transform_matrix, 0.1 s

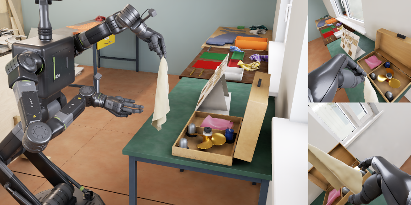R 485 -83 997, 74 63 -23, 64 -77 0, 80, tips 15 -1 124, 23 95 125, 6 94 125, -10 41 66, -21 39 59. L 580 -25 1211, 40 -13 -91, -31 -95 0, 0, tips 16 -43 125, 26 -51 126, 8 -49 126, -10 -43 56, -22 -42 51. Base. Camera 930 -1431 1556, -24 90 -36, 96 27 2
right matrix: 0.181 0.644 0.744 0.485 0.149 -0.765 0.626 -0.083 0.972 -0.003 -0.234 0.997; gripper: 0.080; thumb: 0.015 -0.001 0.124; index: 0.023 0.095 0.125; middle: 0.006 0.094 0.125; ring: -0.010 0.041 0.066; little: -0.021 0.039 0.059
left matrix: 0.861 -0.308 0.404 0.580 -0.281 -0.951 -0.127 -0.025 0.423 -0.004 -0.906 1.211; gripper: 0.000; thumb: 0.016 -0.043 0.125; index: 0.026 -0.051 0.126; middle: 0.008 -0.049 0.126; ring: -0.010 -0.043 0.056; little: -0.022 -0.042 0.051
base: 0.000 0.000 0.000

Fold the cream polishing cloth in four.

right matrix: 0.176 0.652 0.738 0.485 0.151 -0.758 0.634 -0.083 0.973 -0.001 -0.232 0.991
left thumb: 0.017 -0.063 0.117; index: 0.021 -0.039 0.121; middle: 0.005 -0.040 0.120; little: -0.021 -0.041 0.051
